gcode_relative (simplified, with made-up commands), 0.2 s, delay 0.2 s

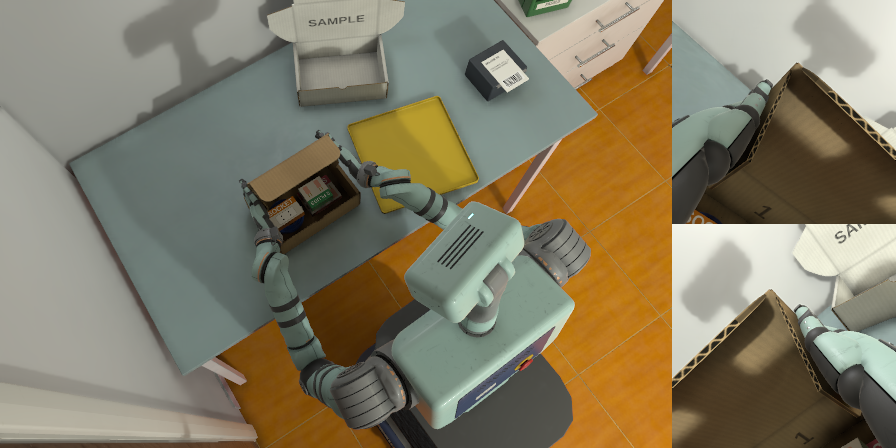R 587 6 945, 43 90 -9, 88 -43 -18, 23, tips 48 89 58, 25 122 80, 3 129 85. L 586 121 945, 41 -91 -8, -89 -42 18, 24, tips 47 -90 57, 25 -123 78, 4 -129 85. Base. Camera 23 306 2256, 29 -18 -94, -58 -82 -2

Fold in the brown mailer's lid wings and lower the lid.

T1 G91 G1 X-11.8 Y-2.7 Z-11.0 A-4.1 B-2.4 C3.8 S24.3
T1 M100 (thumb) 0.9 -1.2 1.3
T1 M100 (index) -0.7 0.5 -1.3
T2 G91 G1 X-11.6 Y3.0 Z-10.5 A3.9 B-2.7 C-4.0 S23.7
T2 M100 (thumb) -1.0 1.4 2.4
T2 M100 (index) -1.4 0.9 0.2
